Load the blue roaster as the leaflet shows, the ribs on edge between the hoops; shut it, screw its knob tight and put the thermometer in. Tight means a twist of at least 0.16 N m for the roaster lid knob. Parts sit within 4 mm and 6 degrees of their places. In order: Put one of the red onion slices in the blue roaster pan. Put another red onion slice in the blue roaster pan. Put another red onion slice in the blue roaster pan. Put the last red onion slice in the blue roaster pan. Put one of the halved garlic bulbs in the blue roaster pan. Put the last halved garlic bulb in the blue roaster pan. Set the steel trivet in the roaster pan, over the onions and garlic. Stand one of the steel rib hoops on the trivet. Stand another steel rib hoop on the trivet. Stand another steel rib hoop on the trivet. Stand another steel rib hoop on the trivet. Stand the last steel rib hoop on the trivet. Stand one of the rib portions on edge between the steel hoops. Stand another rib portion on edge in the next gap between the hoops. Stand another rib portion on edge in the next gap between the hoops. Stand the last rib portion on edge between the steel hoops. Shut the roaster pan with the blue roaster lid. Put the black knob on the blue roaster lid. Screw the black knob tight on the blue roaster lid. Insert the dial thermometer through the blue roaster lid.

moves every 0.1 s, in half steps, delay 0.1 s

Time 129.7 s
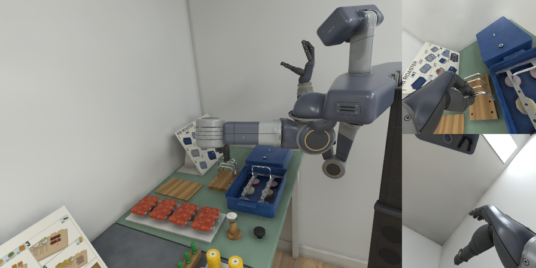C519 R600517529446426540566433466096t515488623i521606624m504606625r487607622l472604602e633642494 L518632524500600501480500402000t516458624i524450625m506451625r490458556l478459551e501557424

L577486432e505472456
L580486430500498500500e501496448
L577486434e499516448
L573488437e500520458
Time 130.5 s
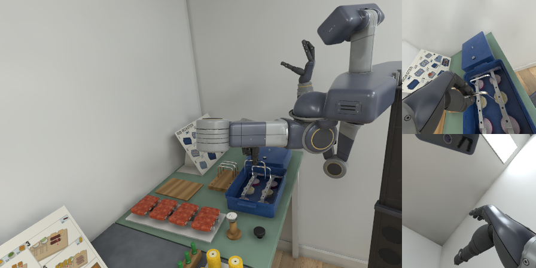C519 R600517529446426540566433466096t515488623i521606624m504606625r487607622l472604602e634641494 L547628498500600501482500402000t516458624i524450625m506451625r490457556l478458551e502556407

L509520495
hold
hold
hold
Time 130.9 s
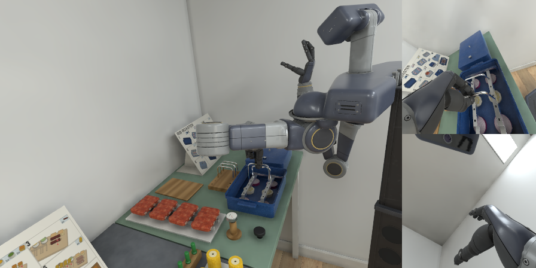C519 R600517529446426540566433466096t515488623i521606624m504606625r487607622l472604602e634641494 L548631497500600500483500401000t516458624i524450625m506451625r490457556l478458551e502558408

hold
hold
hold
L505504507
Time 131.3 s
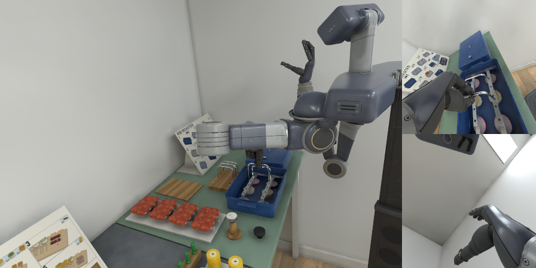C519 R600517529446426540566433466096t515488623i521606624m504606625r487607622l472604602e634641494 L548631497500600500483500401000t516458624i524450625m506451625r490457556l478458551e502558408

L508510517500502500500
L509516527
L511520533502502500500e494518542
L512522537502504500500
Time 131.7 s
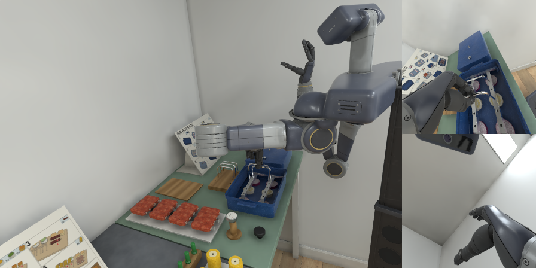C519 R600517529446426540566433466096t515488623i521606624m504606625r487607622l472604602e634641494 L550634502500600500482500402000t516458624i524450625m506451625r490457556l478458551e500562415

L512522539500504500500
L512520535
L511518531500502500500
L508516521
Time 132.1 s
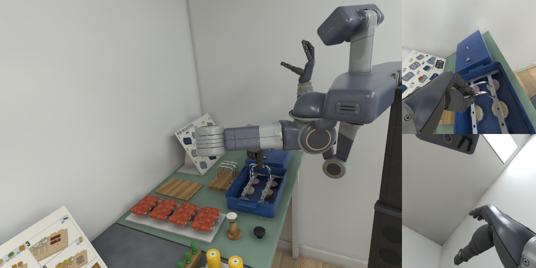C519 R600517529446426540566433466096t515488623i521606624m504606625r487607622l472604602e633641494 L552639510500600500479500402000t516458624i524450625m506451625r490457556l478458551e500567425

L507514511
hold
L502500500
hold
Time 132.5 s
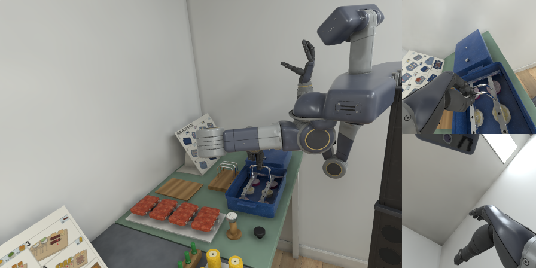C519 R600517529446426540566433466096t515488623i521606624m504606625r487607622l472604602e633641494 L553641512500600500479500402000t516458624i524450625m506451625r490457556l478458551e500569427

hold
L502504498
L502510498
L502512500
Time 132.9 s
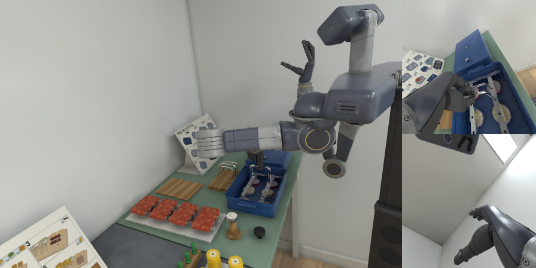C519 R600517529446426540566433466096t515488623i521606624m504606625r487607622l472604602e633641494 L552642512500600500479500402000t516458624i524450625m506451625r490457556l478458551e500570427

L502512500
L502514498
L502514498
L502512498
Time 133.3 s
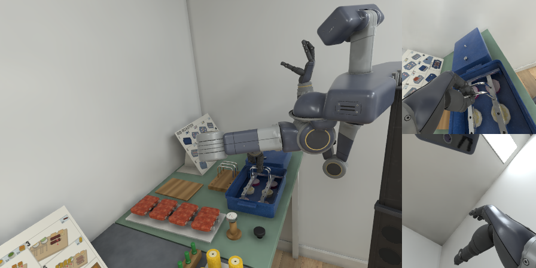C519 R600517529446426540566433466096t515488623i521606624m504606625r487607622l472604602e633641494 L552646512501600500479500402000t516458624i524450625m506451625r490457556l478458551e500572427

L502510498
Lm500503498
hold
hold
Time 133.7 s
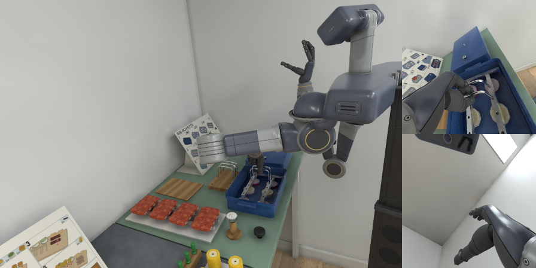C519 R600517529446426540566433466096t515488623i521606624m504606625r487607622l472604602e633641494 L552647512501600500479500402000t516458624i524450625m507451625r490457556l478458551e500574427

L500500496t500494498i499502499m499502498r500500501l500500501
L499500492t500501500i500497500m500496500r500501502l501501503
L497498490t499508500i501489501m500490500r500501505l501502507e499490492
L497498490t499510500i501490500m500489500r500502505l500502504e499486494
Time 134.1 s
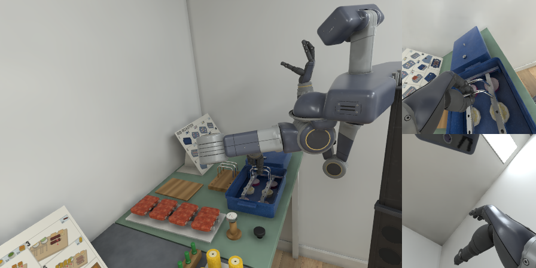C519 R600517529446426540566433466096t515488623i521606624m504606625r487607622l472604602e634641494 L552647511500600500479500402000t515460624i524446626m507446625r490458559l479460554e500573426

L499496492i500492500e499490494
L499492494t500504501r500500502l500500502
L500478496i499499500r500500502
L502464498r500500502
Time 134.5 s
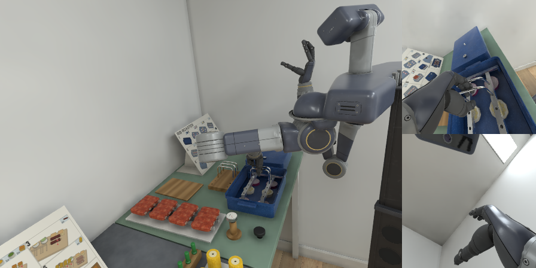C519 R600517529446426540566433466096t515488623i521606624m504606625r487607622l472604602e633641494 L551645510501600500479500402015t515468625i524438626m506438625r490459563l478461558e500570424

L502456500r500500502l501500502
L500454502r500500502
L489464511
L476476522r500501501e503474508
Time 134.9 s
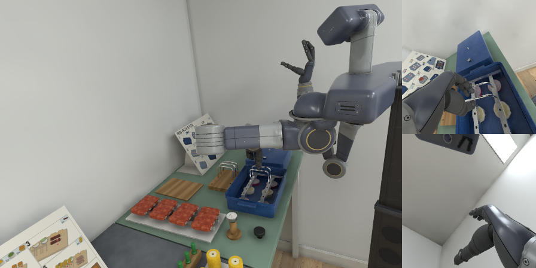C519 R600517529446426540566433466096t515488623i521606624m504606625r487607622l472604602e633641494 L550636511500600500479500402015t515468625i524438626m506438625r490459565l479461559e500563424

L458488540r500501501e502484516
L442496552e500500518
L431500561e500514522
L427500567e501524530
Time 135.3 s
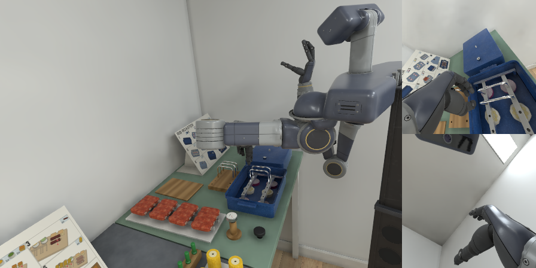C519 R600517529446426540566433466096t515488623i521606624m504606625r487607622l472604602e634641494 L537635522501600500479500402015t515468625i524438626m506438625r490460566l479461560e500562428

L425498569e502532536
L425498567e506532543
L433502561502498502500e508530543
L442508554e510532543
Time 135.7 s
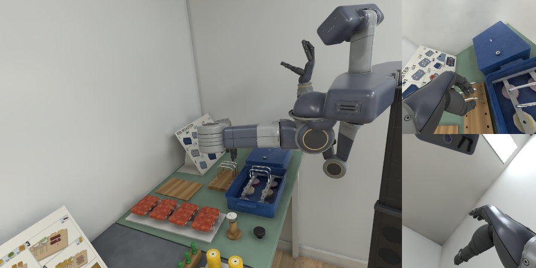C519 R600517529446426540566433466096t515488623i521606624m504606625r487607622l472604602e634641494 L521635537501600500480500402015t515468625i524438626m506438625r490460566l479461560e501569436

Re498500500 L453524541e510534537
L467538529e511538533
L480538516e508530521
L491530507
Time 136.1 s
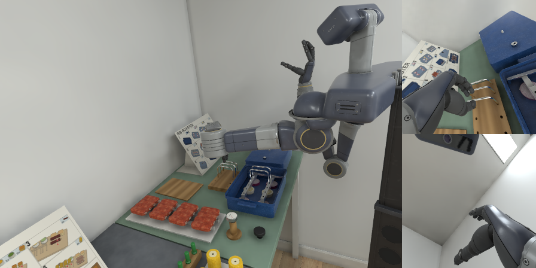C519 R600517530446426540566433466096t515488623i521606624m504606625r487607622l472604602e634641494 L512642544501600500480500402015t515468625i524438626m506438625r490460566l479461560e504576443

L500516500
L502504498
hold
hold
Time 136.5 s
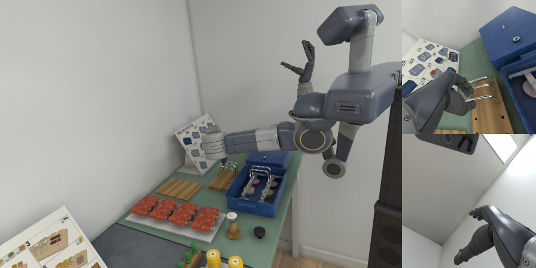C519 R600517529446426540566433466096t515488623i521606624m504606625r487607622l472604602e633641494 L512644545500600500480500402015t515468625i524438626m506438625r490460566l479461560e504578443

L504510496
L507520495
L506524497
L504524498
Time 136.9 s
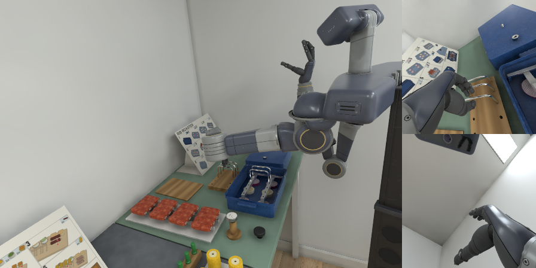C519 R600517529446426540566433466096t515488623i521606624m504606625r487607622l472604602e633641494 L513648544500600500480500402015t515468625i524438626m506438625r490460566l479461560e504580443

L502524498
L502524498
L502522498
L502518500
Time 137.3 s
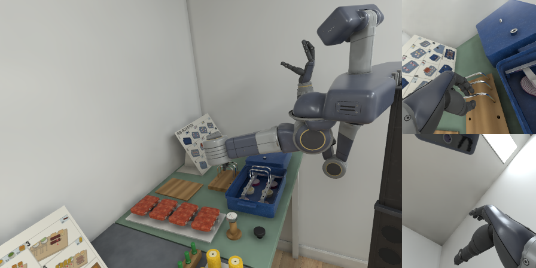C519 R600517529446426540566433466096t515488623i521606624m504606625r487607622l472604602e633641494 L513654544500600500480500402015t515468625i524438626m506438625r490460566l479461560e505584444

L502510500
hold
hold
Lt500494500i500505500m500503501
Lm500504501
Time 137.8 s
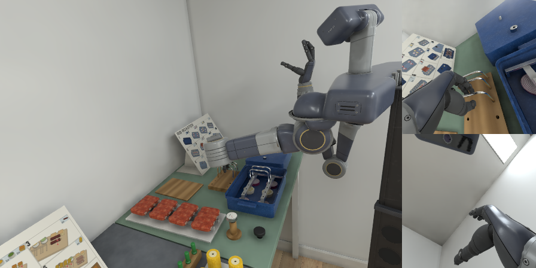C519 R600517529446426540566433466096t515488623i521606624m504606625r487607622l472604602e633641494 L513655544500600500480500402014t515468625i524438626m506439625r490460566l479461560e505585444

Lt500494500i500506500m500505500
Lt500494500i500506500m500506500
Lt500494500i500506500m500506500
L501496494t500497500m500503500e498492500
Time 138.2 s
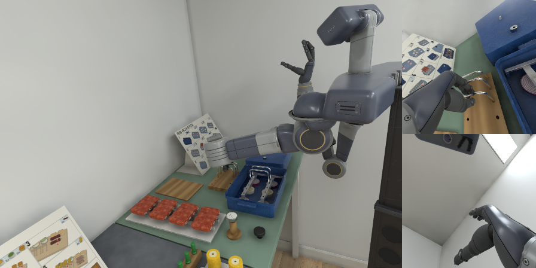C519 R600517529446426540566433466096t515488623i521606624m504606625r487607622l472604602e633641494 L513655544500600500480500402000t515460625i524446626m506445626r490460566l479461560e505585444

L497494490t501494498i499503499m500502499r500500499l500500499
L497492490t501491497i499504498m500504498r500500497l500500497
L499490492t501494498i499503499m500502499
L499484494t501494498m500503499r500500497l500500497
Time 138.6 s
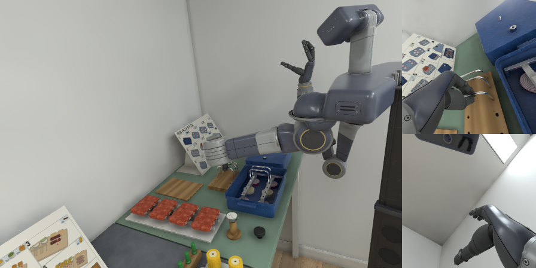C519 R600517529446426540566433466096t515488623i521606624m504606625r487607622l472604602e633641494 L512654543500600500480500402000t515457624i524448625m507448625r490460564l479461558e504583442

L500480498t501491497i499505498m499504498r500500497
L502478498r500500497l501499498
L504476498r500500497l501499498
L502468498r500500497l501499498
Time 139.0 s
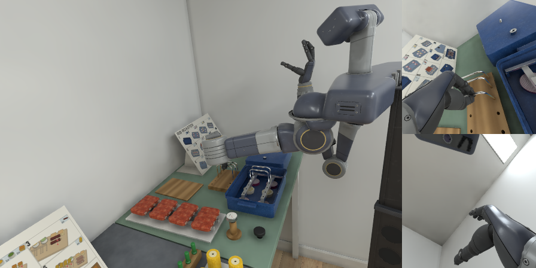C519 R600517529446426540566433466096t515488623i521606624m504606625r487607622l472604602e633641494 L512650542500600500480500402000t515456624i524449625m506448625r490460560l479460555e504581441

L502456498r500499497l500500498
L504448496l500500498e496468500
L509444489498500500500l500499498e495460493
L523448474r499499499e492462479
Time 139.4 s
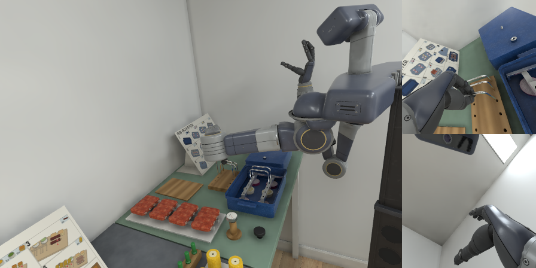C519 R600517529446426540566433466096t515488623i521606624m504606625r487607622l472604602e634641494 L512640542500600500480500402000t515456624i524449625m506448625r490459557l479460552e502574440

L537458458l500499499e490466463
L546472444r500499499e491468453
L553484433500498500500r500498499e493466449
L562486426e496466445
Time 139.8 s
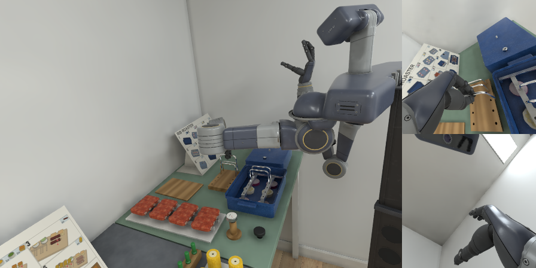C519 R600517529446426540566433466096t515488623i521606624m504606625r487607622l472604602e633641494 L520632532500600500480500402000t515456624i524449625m506448625r490458556l478458551e500565429

L567486420e498464441
L569486419500498500500e502462444
L569486419e505466448
L567486420e507472450
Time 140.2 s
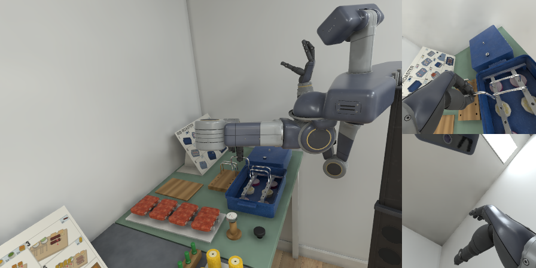C519 R600517529446426540566433466096t515488623i521606624m504606625r487607622l472604602e634641494 L534630514499600501482500402000t515456624i524449625m506448625r490457556l478458551e501557417

L562488428e508478459
L550492441e504504462
L539498456498498498500e499528468
L525512474e497532486
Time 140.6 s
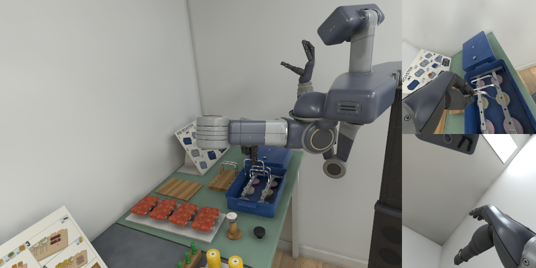C519 R600517529446426540566433466096t515488623i521606624m504606625r487607622l472604602e634641494 L546627499500600501482501402000t515456624i524449625m506448625r490457556l478458551e502557408

L511520489500500500500
L506514497
L504504498
L502500498
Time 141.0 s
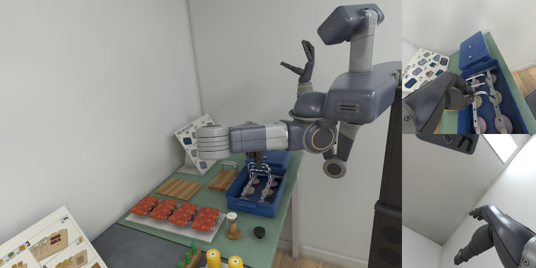C519 R600517529446426540566433466096t515488623i521606624m504606625r487607622l472604602e634641494 L548631497500600501483501401000t515456624i524449625m506448625r490457556l478458551e502561407

hold
hold
hold
L502506504
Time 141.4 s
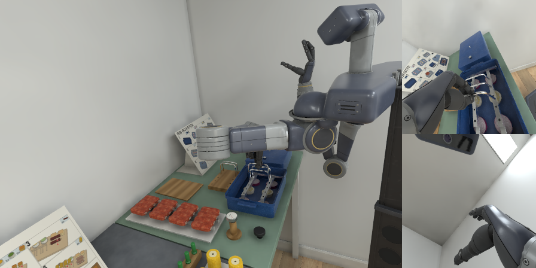C519 R600517529446426540566433466096t515488623i521606624m504606625r487607622l472604602e634641494 L548631497500600500483500401000t515456624i524449625m506448625r490457556l478458551e502561407

L501514510500498500500
L500522516500496500500
L500528520
L500528520500496502500
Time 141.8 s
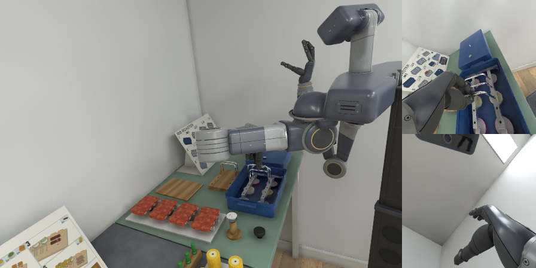C519 R600517529446426540566433466096t515488623i521606624m504606625r487607622l472604602e634641494 L548635499500600500485500401000t515456624i524449625m506448625r490457556l478458551e501566411

L500526518
L501522512500498500500
L501516506
hold
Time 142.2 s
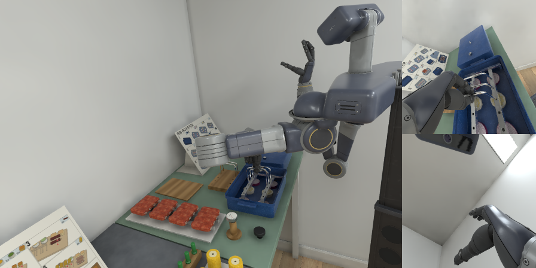C519 R600517529446426540566433466096t515488623i521606624m504606625r487607622l472604602e634641494 L547641503500600500487500401000t515456624i524449625m506448625r490457556l478458551e500571414

L502500498
hold
hold
L502504500
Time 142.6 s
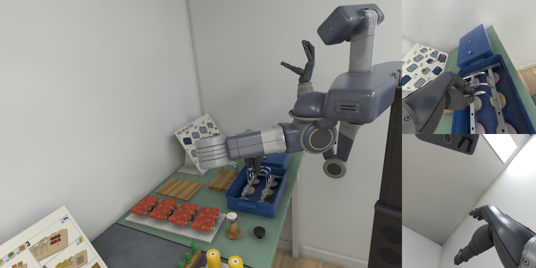C519 R600517529446426540566433466096t515488623i521606624m504606625r487607622l472604602e634641494 L547641503500600500487500401000t515456624i524449625m506448625r490457556l478458551e500571414

L502510500e500504504
L502512500e500504504
L502512498e500510500
L502514498e502514502
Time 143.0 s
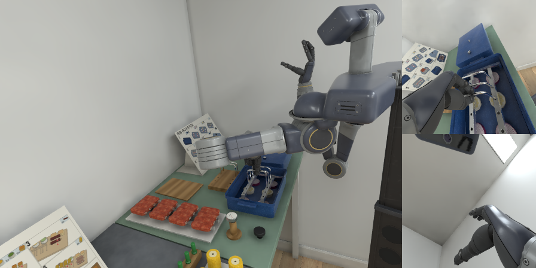C519 R600517529446426540566433466096t515488623i521606624m504606625r487607622l472604602e634641494 L547643503500600500487500401000t515456624i524449625m506448625r490457556l478458551e500573414

L502514498e502514502
L502512500e500508502
L502510498e502506504
Le502506502
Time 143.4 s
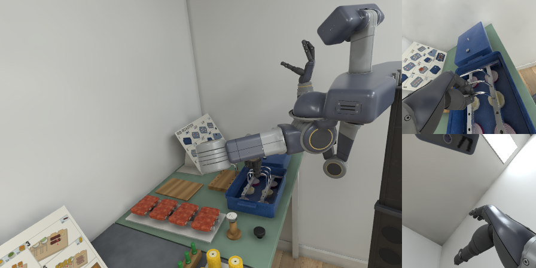C519 R600517529446426540566433466096t515488623i521606624m504606625r487607622l472604602e634641494 L547647503500600500487500401000t515456624i524449625m506448625r490457556l478458551e500575415

L502500500
hold
hold
L502500496m500503498
L501500494t501497498i499501499m500500499r500501502l500501501
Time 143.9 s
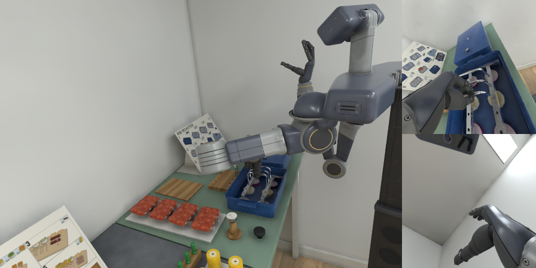C519 R600517529446426540566433466096t515488623i521606624m504606625r487607622l472604602e633641494 L547647503500600500487500401000t515456624i524449625m506448625r490457556l478458551e500575414

L499498494t500506500i500494500m500494500r500501504l500501503
L499498494t500511500i500490500m500491500r500503507l501503506
L501496494t500511501r500502507l501502507
L500492496r500501505
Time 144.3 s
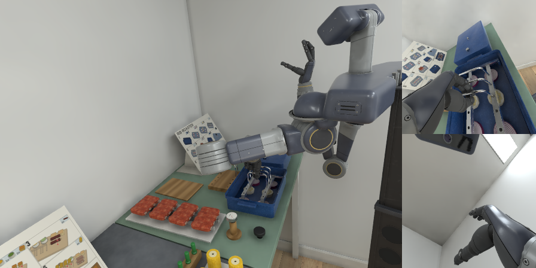C519 R600517529446426540566433466096t515488623i521606624m504606625r487607622l472604602e633641494 L547647502500600500487500401007t515463624i524442625m506441625r490459562l479461556e501575413

L502480498
L502466498m500499500r500500502e498468500
L502456498e496460500
L502454502e500458502
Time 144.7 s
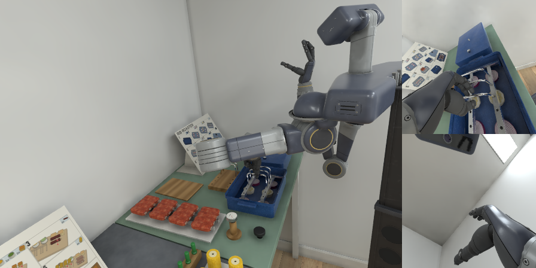C519 R600517529446426540566433466096t515488623i521606624m504606625r487607622l472604602e634641494 L546642501500600500487500401015t515468625i524439625m506438625r490460566l479461559e500569412

L495464512
L487474525
L475486544500502500500
L466496561
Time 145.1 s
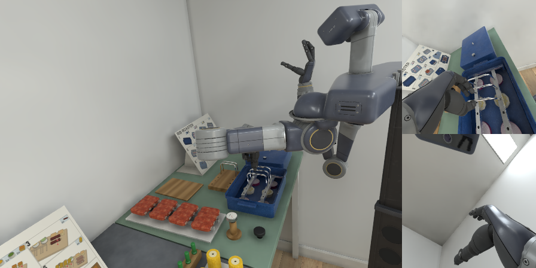C519 R600517529446426540566433466096t515488623i521606624m504606625r487607622l472604602e633641494 L544634505500600500486500401015t515468625i524439625m506438625r490460566l479461559e500563416

L458500576500502500500e498502554
L453500582502504500500e500506556
L451498585502504500500e502516559
L451498585e506524563
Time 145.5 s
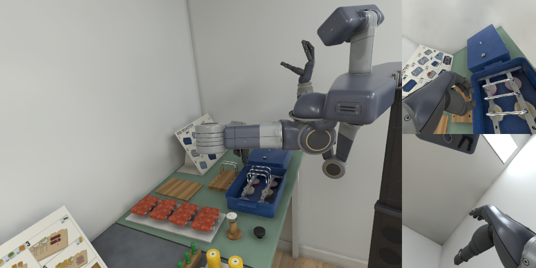C519 R600517530446426540566433466096t515488623i521606624m504606625r487607622l472604602e634641494 L534634523500600500484500401015t515468625i524439625m506438625r490460566l479461559e500565429

L453498584500502502500e508528563
L453500582502504502500e513532566
L458504574502504500500e516526562
L463510565
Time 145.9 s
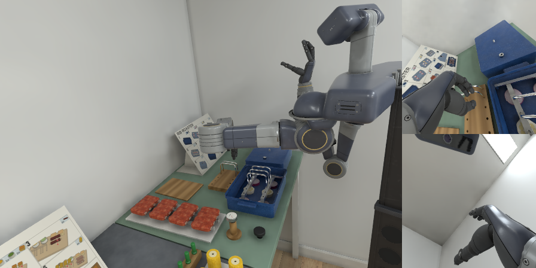C519 R600517529446426540566433466096t515488623i521606624m504606625r487607622l472604602e634641494 L523635542501600500481500402015t515468625i524439625m506438625r490460566l479461559e503571443

L471524549502502502500
L480536534
L488538519
L495528508
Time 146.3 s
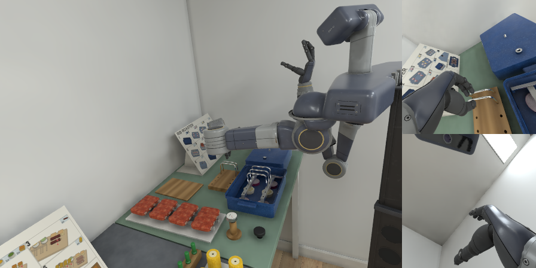C519 R600517530446426540566433466096t515488623i521606624m504606625r487607622l472604602e633641494 L517641552500600500480500402015t515468625i524439625m506438625r490460566l479461559e507578451

L500514500
hold
L502500498500500500500
hold
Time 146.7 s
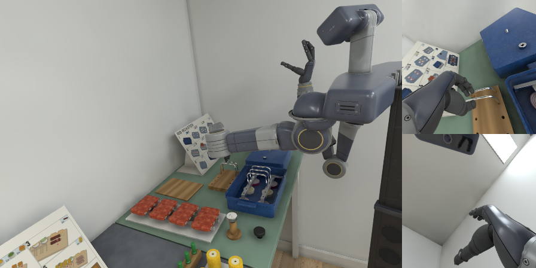C519 R600517529446426540566433466096t515488623i521606624m504606625r487607622l472604602e634641494 L516644553500600500480500402015t515468625i524439625m506438625r490460566l479461559e507580451

hold
L506508497
L511520495
L509524495
